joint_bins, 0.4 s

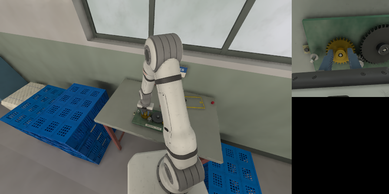R joints -12 34 126 0 20 35, 468 89 44, 0 0 -100, -39 -92 0, 34. Torso joints 573. Base. Camera 2 141 753, 67 -8 -74, -11 -99 0

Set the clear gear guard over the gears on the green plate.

129 121 128 128 135 125 102 128 128 128 128
